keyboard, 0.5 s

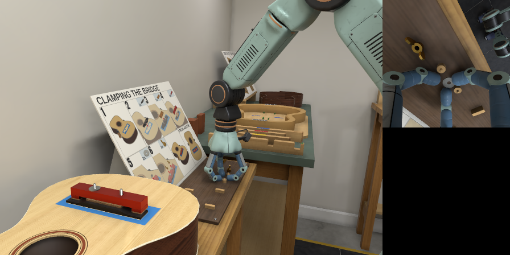R 99 355 812, 0 100 0, 11 0 -99, 20, tips 0 -19 132, 16 9 132, -15 9 132. Base. Camera 354, 0 24 97, 100 -2 0

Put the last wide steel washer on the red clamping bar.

> f2 s3 z6 thumb 0 -1 0 index 2 2 0 middle -2 1 0
